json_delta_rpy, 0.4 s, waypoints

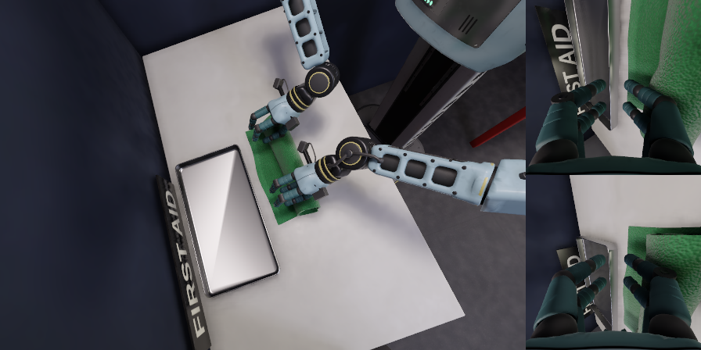R 563 -94 75, 73 -21 -65, -62 18 -76, 24, tips 19 -18 131, 19 22 133, -19 23 133, -19 -18 131. L 616 87 75, 73 -21 -65, -63 18 -76, 23, tips 18 22 132, 19 -18 131, -19 -18 131, -19 22 132. Base. Camera 677 222 716, -8 -31 -95, -83 55 -11

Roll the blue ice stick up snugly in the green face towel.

{"right": {"position": {"x": 18.0, "y": -6.0, "z": -2.0}, "rotation": {"roll": 0.0, "pitch": 0.3, "yaw": 0.2}, "grip": 0.21, "thumb": {"thumb_x": 0.2, "thumb_y": -0.6, "thumb_z": 0.1}, "index": {"index_x": 0.0, "index_y": -0.7, "index_z": -1.4}, "middle": {"middle_x": 0.0, "middle_y": -0.6, "middle_z": -1.2}, "ring": {"ring_x": 0.0, "ring_y": 0.3, "ring_z": -0.1}}, "left": {"position": {"x": 18.8, "y": -5.6, "z": -3.0}, "rotation": {"roll": -0.6, "pitch": -0.6, "yaw": 0.1}, "thumb": {"thumb_x": 0.6, "thumb_y": 0.0, "thumb_z": 0.6}, "index": {"index_x": 0.0, "index_y": -0.4, "index_z": 0.3}, "middle": {"middle_x": 0.0, "middle_y": 0.2, "middle_z": 0.1}, "ring": {"ring_x": 0.0, "ring_y": -0.2, "ring_z": 0.4}}, "base": {"forward": -0.1, "left": 0.1, "turn_left": 0.0}}
